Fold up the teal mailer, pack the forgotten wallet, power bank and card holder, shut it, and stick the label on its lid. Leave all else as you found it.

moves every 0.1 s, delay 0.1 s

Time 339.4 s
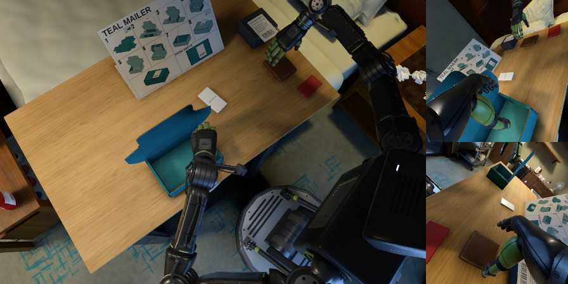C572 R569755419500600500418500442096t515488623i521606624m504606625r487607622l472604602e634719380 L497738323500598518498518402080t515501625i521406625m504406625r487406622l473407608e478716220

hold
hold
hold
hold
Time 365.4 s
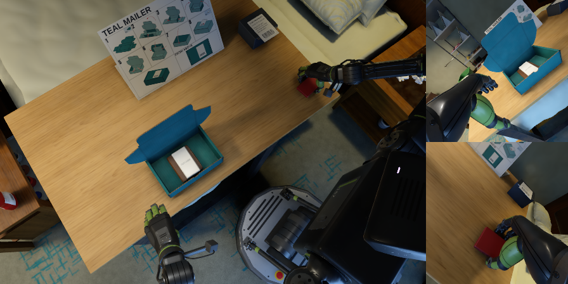C572 R595775398500600500427500568064t514507625i521582625m504591625r487577621l472590609e675685366 L465736262490598518546521414080t515501625i521406625m504406625r487406622l473407608e503692160

Rt501500500m500501500
Ri500495500
hold
Ri500495500
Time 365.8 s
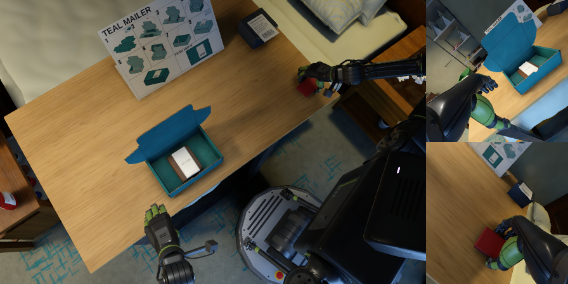C572 R595775398500600501427499568065t515507624i521581625m504592625r487578622l472590609e675685366 L465736262490598518546521414080t515501625i521406625m504406625r487406622l473407608e503692160

Rt500505500i500498500m500499500r500503500
Rt501514499i500494499m500496500
Rt501522498i499489499m500494500l500499500
Rt502524498i499487499m500493500r500498499
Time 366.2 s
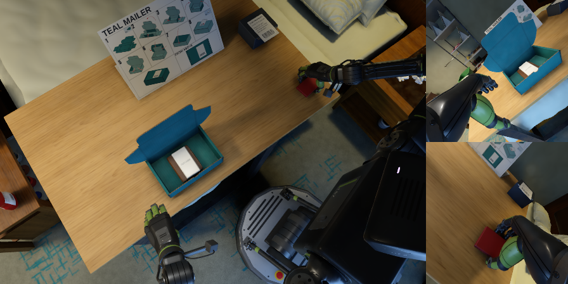C572 R595775398500600501427499568061t515509624i521580625m504590625r487580622l472590609e675685366 L465736262490598519546521414080t515501625i521406625m504406625r487406622l473407608e503692160

Rt502523497i499485498m500493499
R498494499i500483498m500495500l500498501
R492474496500498500500t502522497m500496500
R481460489500494500500
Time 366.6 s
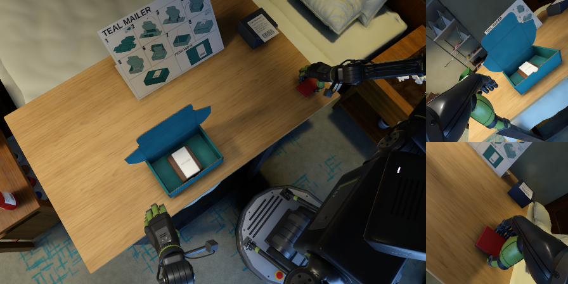C572 R595773397500600500427500568054t514513624i521581625m504582625r487580621l472589609e675685366 L465736262490598518546521414080t515501625i521406625m504406625r487406622l473407608e503692160

R471462481500490500500i499482497l500501500
R465472475500487500500
R461479474500486500500
R459483473499486500500
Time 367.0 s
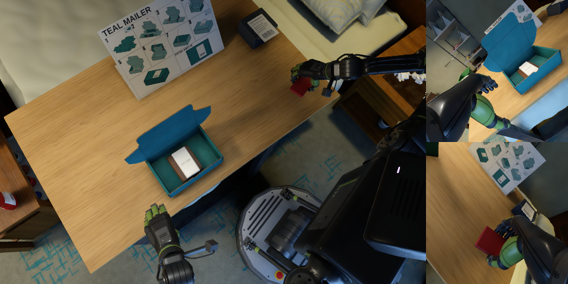C572 R582759389500600501417500556053t514513624i521580625m504581625r487580621l472588610e675684366 L465736262490598518546521414080t515501625i521406625m504406625r487406622l473407608e503692160

R458484472499486500500
R459483472500486500500
R458483472500486501500e457555513
R458484472500486500500e450542513
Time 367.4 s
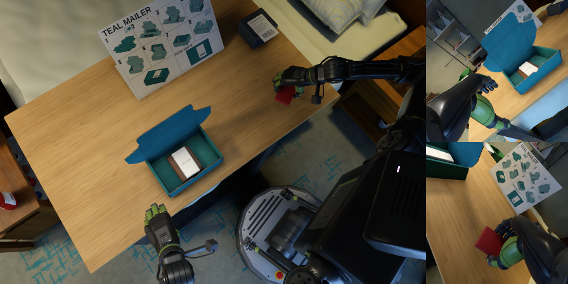C572 R564752377500600500407500537053t514513624i521580625m504581625r487580621l472588610e665709372 L465736263490598518546521414080t515501625i521406625m504406625r487406622l473407608e503692160

R458484472500486500500
R459485472500487500500
R459486472500487500500
R459488472500486501500
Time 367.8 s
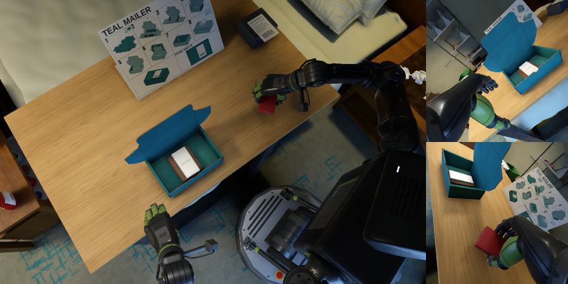C572 R546746365500600500402500518053t514513624i521580625m504581625r487580621l472588610e642724377 L465736262490598518546521414080t515501625i521406625m504406625r487406622l473407608e503691160

R458491471500486501500
R458495471500486501500
R458498471500486501500
R459501471500487500500
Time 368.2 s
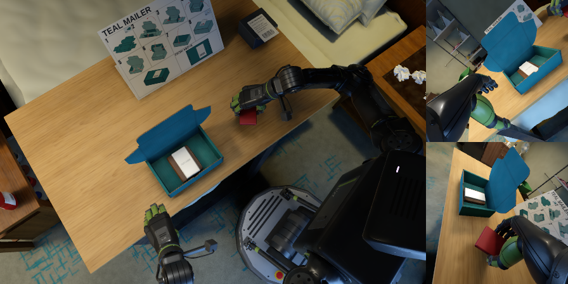C572 R527743353500600500400500496053t514513624i521580625m504581625r487580621l472588610e618728377 L465736262490598518546521414080t515501625i521406625m504406625r487406622l473407608e503691160

R459503471500487500500
R459504471500486501500
R459504471500486501500
R459504471500487501500
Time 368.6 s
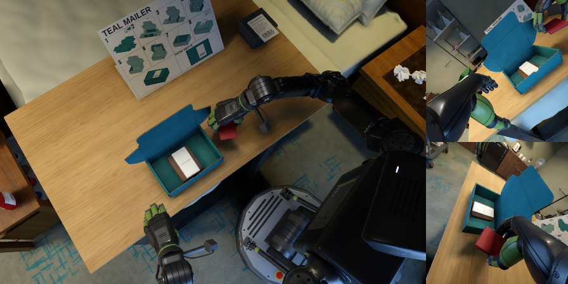C572 R509745340501600500403501476053t514513624i521580625m504581625r487580621l472588610e598729372 L465736262491598518546521414080t515501625i521406625m504406625r487406622l473407608e503691160

R459504472500487501500
R458504472500486502500
R459504472499486501500
R459504471499487501500
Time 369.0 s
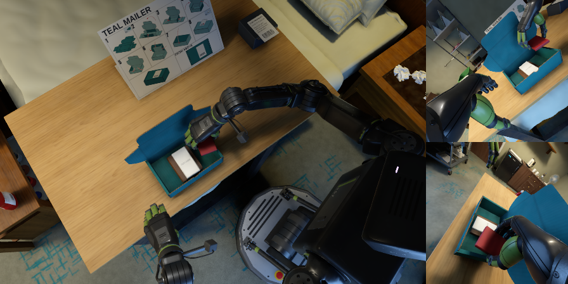C572 R490747328500600501410501456053t514513624i521580625m504581625r487580621l472588610e580727362 L465736262491598518546521414080t515501625i521406625m504406625r487406622l473407608e503691160

R458504471500487501500
R469503478500490501500
R486501490500495502500
hold
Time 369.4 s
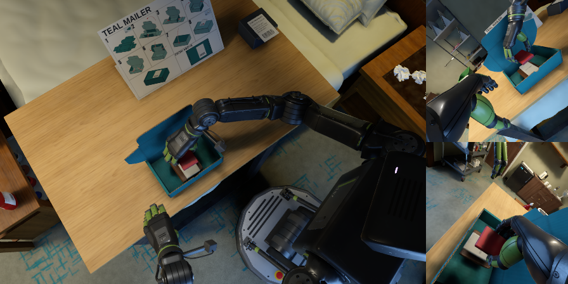C572 R475749317501600500419501442053t514513624i521580625m504581625r487580621l472588610e564721349 L465736262491598518546521414080t515501625i521406625m504406625r487406622l473407608e503691160

hold
hold
hold
R499514499
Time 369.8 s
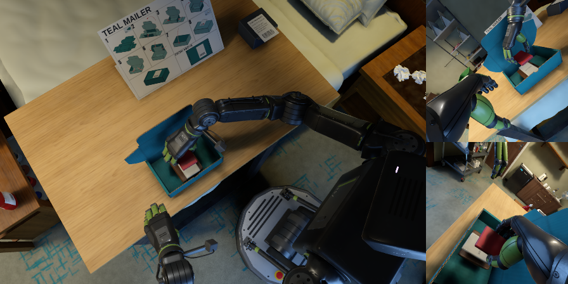C572 R475749318499600500419500442053t514513624i521580625m504581625r487580621l472588610e564721349 L465736263490598518546521414080t515501625i521406625m504406625r487406622l473407608e503691160

R498530499
R499538500
R501535501
R502526500500500500500e502508498
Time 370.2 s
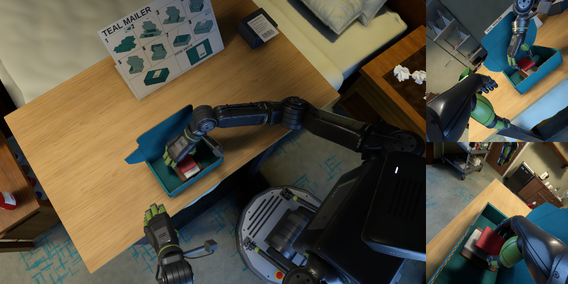C572 R474762318500600500419500442053t514513624i521580625m504581625r487580621l472588610e564726347 L465736262491598518546521414080t515501625i521406625m504406625r487406622l473407608e503691160

R501516500t502517498i500487498r500498500e501501500
R501506500t501506500i500496500m500499500r500499500
Rt500499500i500501500m500501500r500501500
Rt500497500i500503500m500504500r500504500l500503499
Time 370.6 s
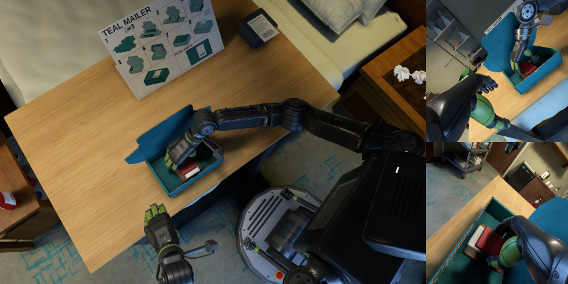C572 R474767317499600500419500442055t514512624i521581625m504581625r487580621l472588610e565728346 L465736262490598518546521414080t515501625i521406625m504406625r487406622l473407608e503691160

R502502501t500495500i500505500m500506500r500506500l500505498
Rt500492500i500509500m500507500r500509500l500506498
Rt501493500i500507500l500503499
Rt501497500i500503500l499500500
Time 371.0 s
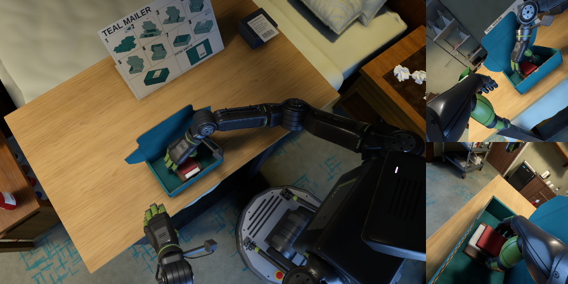C572 R474768318500600500419500442068t514505624i521588626m504588625r487588621l473592608e566728346 L465736262491598518546521414080t515501625i521406625m504406625r487406622l473407608e503691160

R502495500l500499501
R503477502t500501500
R507459505500501500500
R517454511500504501500
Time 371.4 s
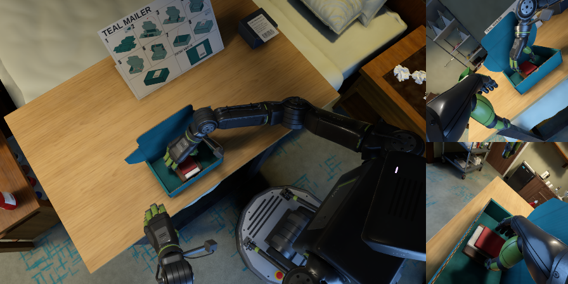C572 R474762318500600500419500442071t515504624i521590626m504589625r487590621l473590609e566727347 L465736262491598518546521414080t515501625i521406625m504406625r487406622l473407608e503691160

R527461518499508502500
R535473525499511503500
R541485528499512503500
R543493529499511502500
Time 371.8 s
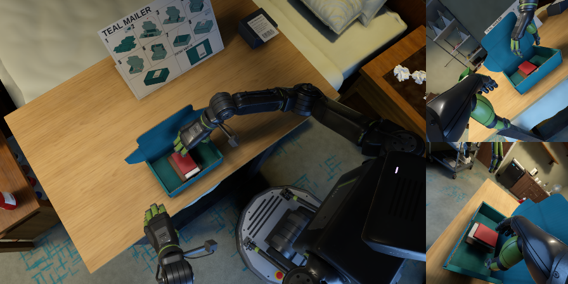C572 R486748326496600500412496453071t515504624i521589626m504589625r487590621l473590609e574725358 L465736262491598518546521414080t515501625i521406625m504406625r487406622l473407608e503691160

R543496529499511502500e545508526
R544497530499512503500e548506524
R544497530499512503500
R544497530499512503500
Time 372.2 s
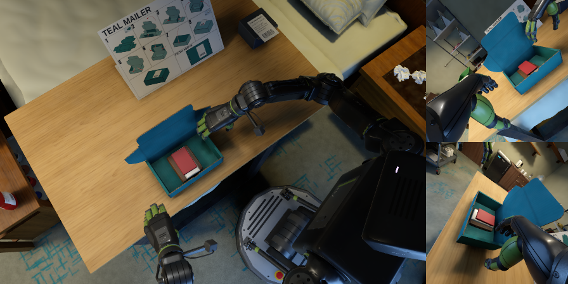C572 R505746339491600500405491469071t515504624i521589626m504589625r487590621l473590609e594729370 L465736262491598518546521414080t515501625i521406625m504406625r487406622l473407608e503691160

R544497530499512502500
R544497530499511502500
R543497529499511503500
R544497529499512503500
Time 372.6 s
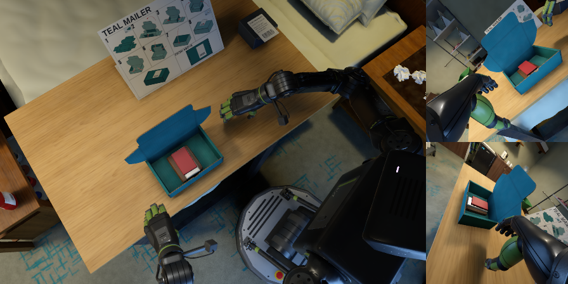C572 R523745352486599501402487486071t515504624i521589626m504589625r487590621l473590609e617730376 L465736262491598518546521414080t515501625i521406625m504406625r487406622l473407608e503691160

R544497529499512502500
R544496530499512502500
R543497530499512503500
R543497530499512503500
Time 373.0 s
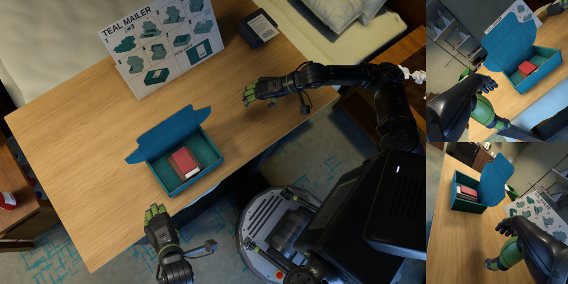C572 R542744365482598502402482504071t515504624i521589626m504589625r487590621l473590609e642725377 L465736262491598518546521414080t515501625i521406625m504406625r487406622l473407608e503691160

R541497528500511503500
R525498517
R508499505500502500500
hold
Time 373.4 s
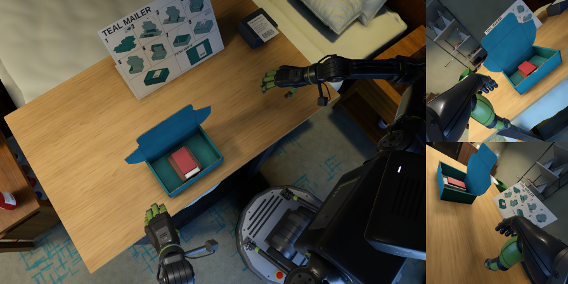C572 R555743374479598504404479516071t515504624i521589626m504589625r487590621l473590609e663710373 L466736262490598518546521414080t515501625i521406625m504406625r487406622l473407608e503691160

hold
hold
hold
R501499500 B500503498
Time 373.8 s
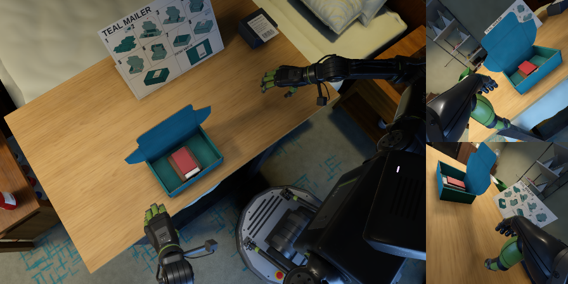C572 R555743374480598504404479517071t515504624i521589626m504589625r487590621l473590609e663710373 L465736262491598518546521414080t515501625i521406625m504406625r487406622l473407608e503691160

B501511494
B502523487
B502534481
B503545475
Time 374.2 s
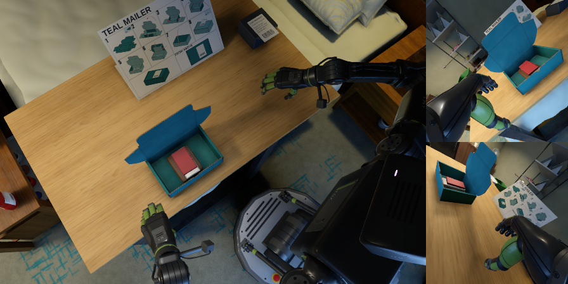C572 R554743371479598504404479519071t515504624i521589626m504589625r487590621l473590609e662710368 L462735262491598518543521412080t515501625i521406625m504406625r487406622l473407608e498691159

B504553470
B505558466
B506560466
B506561466
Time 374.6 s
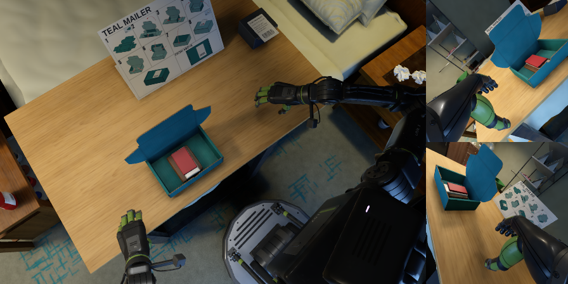C572 R547743357480598507406479528071t515504624i521589626m504589625r487590621l473590609e656710347 L445736257493598519536521409080t515501625i521406625m504406625r487406622l473407608e475691152

B505559466
B505554468
B504547473
B503538479
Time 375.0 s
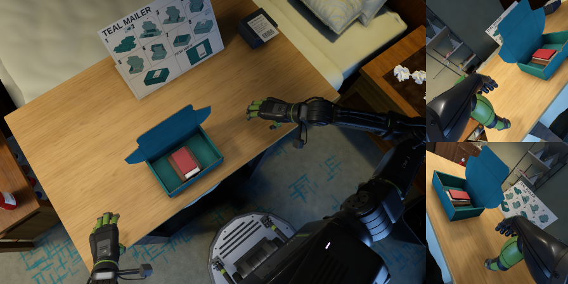C572 R539743344481598509409479537071t515504624i521589626m504589625r487590621l473590609e647710323 L428736255495598520526521406080t515501625i521406625m504406625r487406622l473407608e447691147

B502528484
B501517490
hold
hold
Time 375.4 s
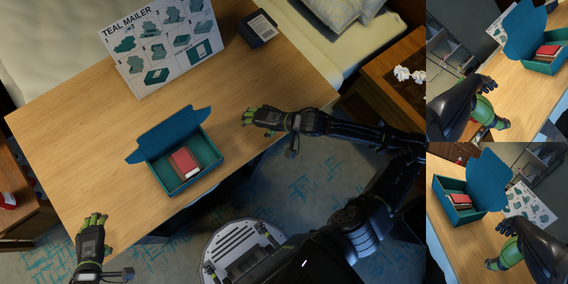C572 R536743339482598509411479541071t515504624i521589626m504589625r487590621l473590609e641709311 L421736254496598520522521405080t515501625i521406625m504406625r487406622l473407608e432692146

hold
hold
hold
hold
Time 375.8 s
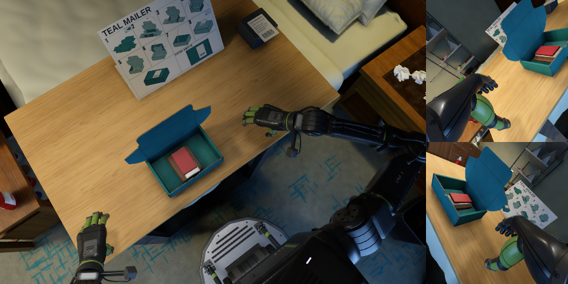C572 R537743340481598509411479541071t515504624i521589626m504589625r487590621l473590609e641710311 L422736255495598520522521405080t515501625i521406625m504406625r487406622l473407608e432691146

hold
hold
hold
R483502488494505499500t500509500i500491500m500490501r500490500l500492500 L497503519501500498500t500491500i500510500m500510500r500508500l499510501
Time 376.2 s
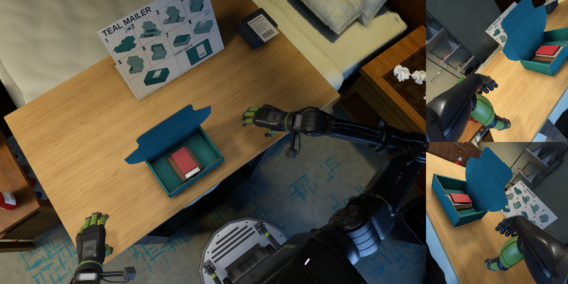C572 R536743339481598509411479541071t515504624i521589626m504589625r487590621l473590609e641710311 L421736254496598520522521405080t515501625i521406625m504406625r487406622l473407608e432691146

R466505476488510498500t500512500i500489500m500488501r500487500l500489500 L493506538502499495500t500489500i500513500m500512500r500511500l499513501
R456506472486512498500t500511500i500489500m500488500r500487500l500490500 L490509543504499489500t500489500i500512500m500512500r500511499l500508501
R457506472487512498500t500510500i500488500m500488500r500488500l499490500 L490507538507499485500t500490500i500505500m500505500l500504500
R459505471487511498500t500510500i500495500m500494500r500495500l500496500 L492506534508498484500t500497500i500505500m500505500r500505500l500501500
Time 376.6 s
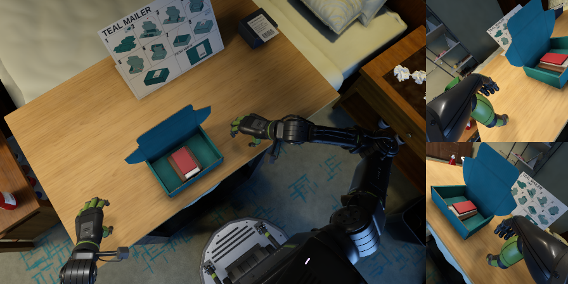C572 R522745330484599495418489555048t515515625i521578626m504577625r487577621l473579609e626724317 L419739269507597524526522406057t515490625i521418625m504418625r487417622l473418609e426701157

R461505470486511498500i500494500m500495500r500495500l500496500 L493505532508498484500t500497500r500504500
R462505470486511498500t500503500i500496500m500497500l500498500 L493505533508498484500t500501500i500501500m500500501
R461505471487512498500i500497500m500498500 L493506533508498483500t500494499i500503500m500501500
R460505471487512498500t500507498i500495499m500497499 L494506534508498483500t500498500i500501500
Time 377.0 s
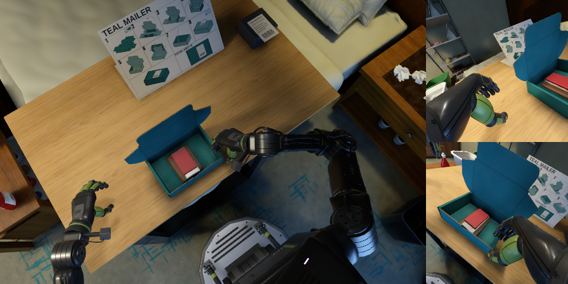C572 R505748316484596478428504569032t515523625i521570626m504570626r487570621l472573610e601736322 L416742284529589536534525409051t515487625i521422625m504420626r487421621l473419609e423710169

R464505473488511498500t500501500i500499500m500500499 L494506533507498484500t500494499i500504499m500503499
R478503482492507499500 L494506534507498484500t500501500i500499500m500501500
Ri500502500m500501500 L495507534508498483500t500501500
Rt500499500 L499507534508498483500
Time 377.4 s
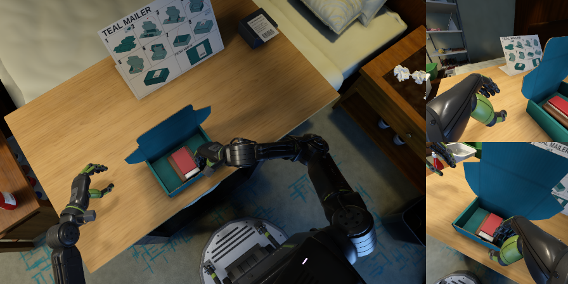C572 R492750307483593466438517577030t515524624i521568626m504569625r487570621l472572610e580740320 L413745299549574545543524413045t515483624i521424625m504422625r487421621l473419609e422720183

L503506534508498484500
L510505534507498486500e508516532
L519505534505498489500
L530503533
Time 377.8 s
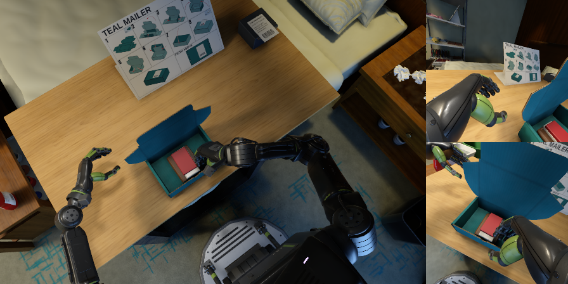C572 R492750307483593467438516577031t515524624i521569625m504569625r487570621l472572610e580741320 L416748314563556554551522417047t515484624i521422625m504422625r487421621l473419609e426729198

L537503531501499498500
L526500519
hold
hold
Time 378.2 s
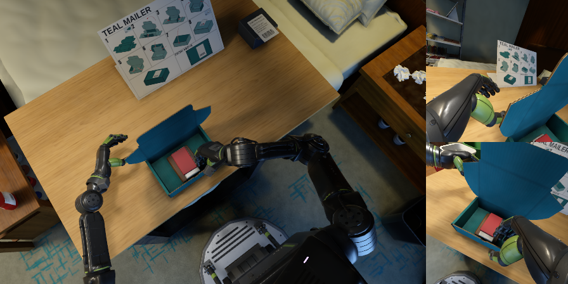C572 R492750307483593466438516577031t515524624i521569625m504569625r487570621l472572610e580741320 L427749325565553555552522418047t515484624i521422625m504422625r487421621l473419609e429732206

hold
L501499499
R500501500
R497508500 L499500500
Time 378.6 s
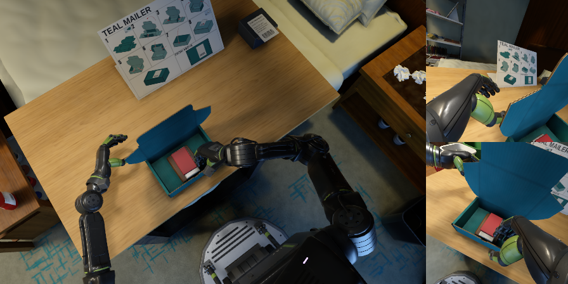C572 R492750307483593467438516577031t515524624i521569625m504569625r487570621l472572610e580741320 L427749325564553555553522418047t515484624i521422625m504422625r487421621l473419609e428732206

R495515500 L497501499
R494519500 L498501499
R495520500
R498520499
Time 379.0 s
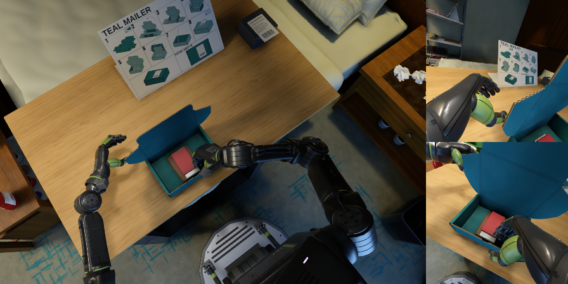C572 R490757308483593466438516577031t515524624i521569625m504569625r487570621l472572610e581743318 L426749325564553555553522418047t515484624i521422625m504422625r487421621l473419609e429733206

R500519499
R501511500
R501504500
hold
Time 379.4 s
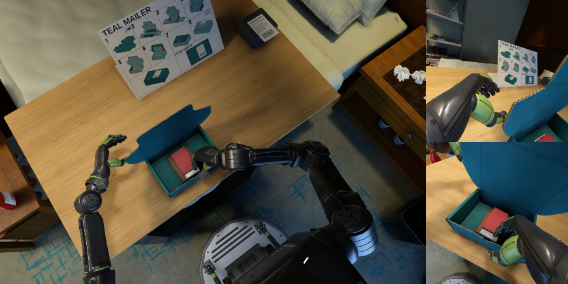C572 R489763307483593466438516577031t515524624i521569625m504569625r487570621l472572610e582746316 L426749325564553555553522418047t515484624i521422625m504422625r487421621l473419609e429733206

Rt500505500i500496500m500496500r500496500l500495500
hold
Ri500496500m500496500r500496500l500495500
Rt500504500i500496500m500496500r500496500l500494500
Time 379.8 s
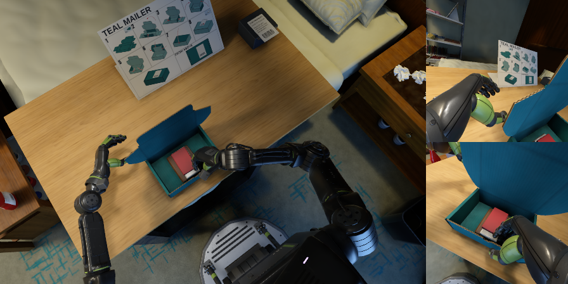C572 R489763307483593466438516577023t515528624i521566625m504566625r487567621l472568610e583746316 L426749325564553555553522418047t515484624i521422625m504422625r487421621l473419609e429733206

Rt500504500i500496500m500496500r500496500l500494500
Ri500496500m500496500r500496500l500494500
Rt500504500i500495500m500496500r500495500l500494500
Rt500504500i500495500m500496500r500495500l500494500
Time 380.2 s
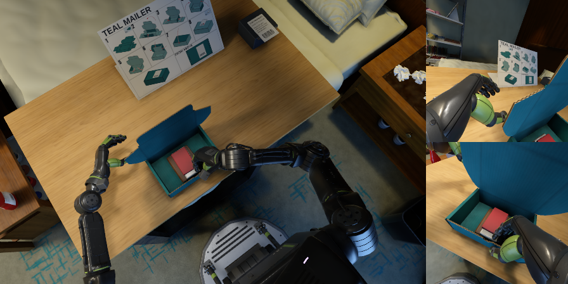C572 R489763307483593466438516577015t515532624i521562625m504561625r487562621l472561610e583746316 L426749325564553555553522418047t515484624i521422625m504422625r487421621l473419609e429733206

Rt500504500i500495500m500496500r500495500l501493500
Rt500504500i500495500m500496500r500495500
Rt500499500i500495500m500496500r500495500
Ri500495500m500496500r500495500
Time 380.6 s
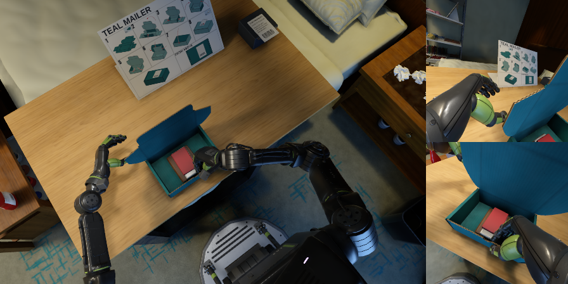C572 R489763307483593466438516577006t515535625i521555626m504556625r487556621l473554610e583746316 L426749325564553555553522418047t515484624i521422625m504422625r487421621l473419609e429733206

Ri500496500m500496501r500496500
Rt500502499i500499499m500501500
Rt501511497i499496498m500499499
R501502499t502521493i499491496m500496497r500496500l500498500
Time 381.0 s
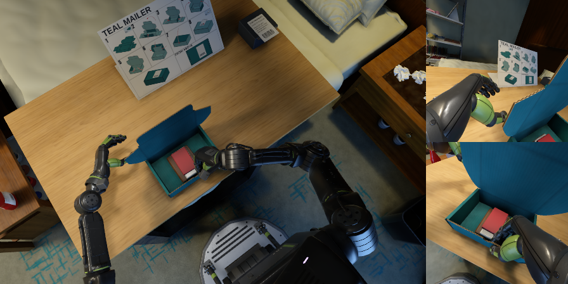C572 R489763307483593466438516577003t515534624i521551625m504554625r487551621l473553610e583746316 L426749325564553555553522418047t515484624i521422625m504422625r487421621l473419609e429733206

R501505500t503530487i499485493m501493496l500496500 L502499498
R501507500t503530487i499485493m501494497r501495498 L503499489
R501510500i500485493r502493497 L504500480
L508500477
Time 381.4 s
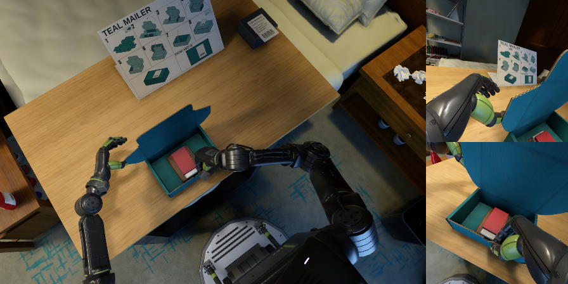C572 R489764307482593467438515577000t515538624i517549624m505550623r487550622l473550610e583746316 L427749322564553555553522418047t515484624i521422625m504422625r487421621l473419609e428733204

Rt503530486m500497499r501495498 L513501479499500500500
Ri500487494 L518500483497499499500e493489478
L521499488496497497500e492484482
R502508499 L523495496494495495500t502504501e491480491
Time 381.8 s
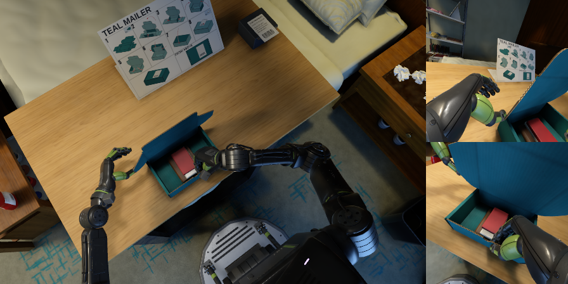C572 R489764308482593467438515577000t516537624i523548624m505550623r487549622l473549610e583747316 L432750313564554555554520418043t513480624i521422625m504422625r487421621l473419609e426731194

Ri496489495m500498500 L523491503493494494500i500501500m500501500r500501500l500501500e490477501
L520487510493494494500t505505501e493483510
L514487514494495494500t505505501e497491515
Ri497487494m500498499 L509491511t506504500e499496512
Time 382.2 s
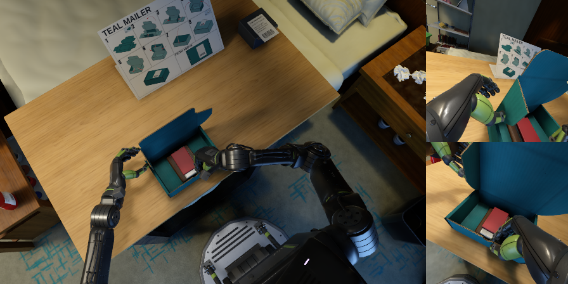C572 R489764308482593467438515577000t516537624i522549625m505550624r487549622l473549610e583747316 L440746315564554555561507421045t512483624i521423625m504423625r487422621l473420609e423723193

L503497504t505503500i500499500m500499500r500499500l500499500
L498503495502502502500t505502500
L492508488505504504500t504501500
L484510488507506506500t502500500
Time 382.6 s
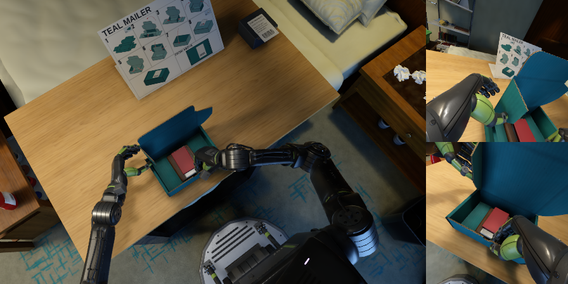C572 R489764308482593467438515577000t516537624i522549625m505550624r487549622l473549610e583747315 L440746315565553555561508421050t517487625i521422625m504422625r487422621l473419609e423722194

L481509493508506506500t500499500
L487505498505504504500
Lt498498500
L500498500t497498500
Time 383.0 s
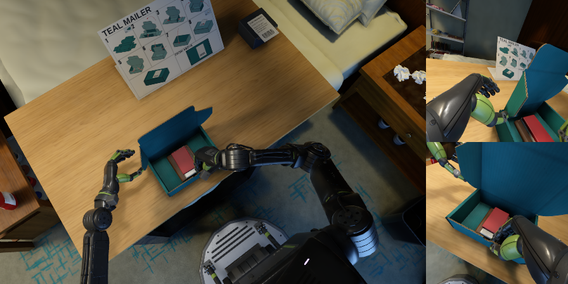C572 R489764308482593467438515577000t516537624i522549625m505550624r487549622l473549610e583747315 L434750312564553555555518418049t518486625i521422625m504422625r487421621l473419609e424727191

hold
hold
Rt501530486r502495497
L501499500501500500500
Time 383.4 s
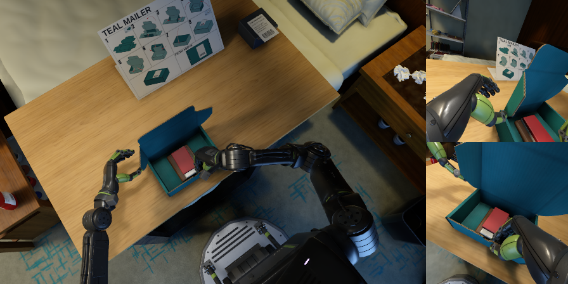C572 R489764308482593467438515577000t516537624i522549625m505550624r487549622l473549610e583747315 L434750312564553555555518418047t515484624i521422625m504422625r487421621l473419609e424727191

Rt500522491i498490495m500499499r501496498 L497498496500500500500t500495500i500505500m500505500r500505500l500505500
R502505498t500507498i499497499m500499500r500499500 L485493482498500501500
R502503498t500499500i500501500m500501500r499501500l500501500 L476487467496500503500t500495500i500505500m500505500r500505500l500505500
R502502498t500497500i500503500m500503500r499504500l500504500 L486485457491500505500t500496500i500505500m500505500r500505500l500505500
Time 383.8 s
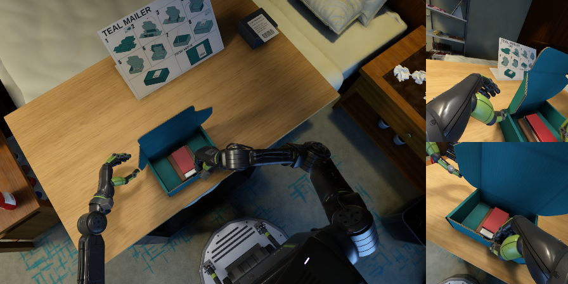C572 R489764308482593467438515577000t517536624i522550625m505550624r488549622l473549610e583747315 L429748307564555554555517418039t515480625i521426625m504426625r487426621l473424609e424726188

R502499498t500495500i501507500m500507500r499507500l500506500 L504485453487501507500t500500499i501500500m500500501
R502496498t499492500i501513500m500512501r500512500l500515500 L523488455485501509500t500491498i500504499m500502499
R503490499i499513500r501509500l500514500 L537492463485500509500t499500500i500501500m500501500
R510473501t499485500i499519500m500515501r501517500l500517500e500488510 L547496478485500508500t500492499i500505499m500503499
